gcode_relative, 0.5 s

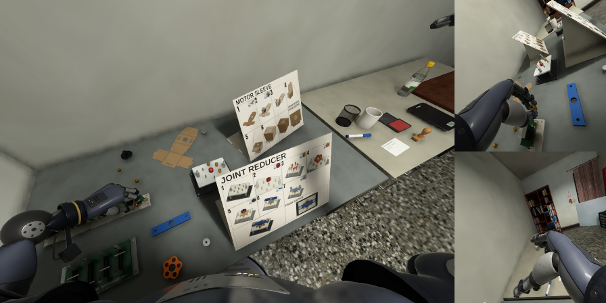R 470 -467 585, 91 -5 -40, 8 -95 31, 96, tips 15 -12 123, 21 106 124, 4 106 125, -13 107 122, -28 104 102. L 338 289 127, 19 -18 -97, -72 64 -26, 5, tips 15 -37 124, 24 -58 125, 6 -56 125, -10 -43 56, -22 -42 51. Base. Camera 125 -5 654, 62 -4 -79, -6 -100 0

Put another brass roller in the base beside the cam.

T2 G91 G1 X51.9 Y-108.7 Z0.1 A-0.5 B0.4 C-13.3 S0.0
